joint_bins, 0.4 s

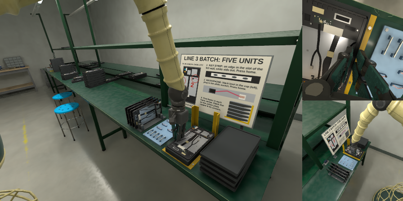R joints 117 7 -7 100 12 -18 -9, 716 -348 41, 0 0 -100, 21 98 0, 11. Torso joints 726. Camera 192 -614 503, 71 57 -41, 59 -80 -9

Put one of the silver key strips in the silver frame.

131 128 127 129 128 126 128 23 128
